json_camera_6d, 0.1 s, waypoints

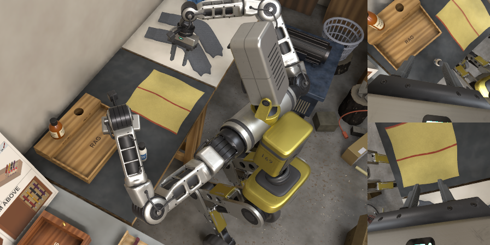R -21 -253 1525, -20 76 62, -87 -43 23, 45. L -201 24 1229, -13 19 97, 99 -7 15, 70. Base. Camera 2052, 6 -58 -82
{"right": {"position": [-0.021, -0.253, 1.525], "rotation": [-0.441, 0.498, -0.747, -0.874, -0.426, 0.232], "gripper": 0.045}, "left": {"position": [-0.201, 0.024, 1.229], "rotation": [-0.095, -0.980, 0.178, 0.987, -0.068, 0.148], "gripper": 0.070}, "base": [0.000, 0.000, 0.000]}

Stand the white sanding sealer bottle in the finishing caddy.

{"right": {"position": [-0.021, -0.252, 1.525], "rotation": [-0.441, 0.498, -0.747, -0.874, -0.426, 0.232], "gripper": 0.045}, "left": {"position": [-0.195, 0.027, 1.232], "rotation": [-0.097, -0.979, 0.177, 0.987, -0.071, 0.146], "gripper": 0.070}, "base": [-0.001, 0.000, 0.001]}
